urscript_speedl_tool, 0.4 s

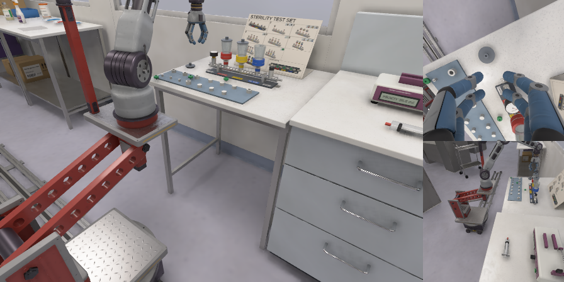R -80 304 1461, -2 100 -2, 85 3 52, 34, tips 18 -25 147, 18 25 147, -18 24 147, -18 -24 147. Base. Camera 1316, 0 55 83, 100 0 0

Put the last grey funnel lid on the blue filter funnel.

speedl(in_tool([0.115, -0.056, 0.112, -0.04, -0.01, -0.28]), a=5)
rq_move(187)
set_thumb([0.000, 0.000, 0.000])
set_index([0.000, 0.000, 0.000])
set_middle([0.000, 0.000, 0.000])
set_ring([0.000, 0.000, 0.000])
set_base([0.000, 0.000, 0.000])
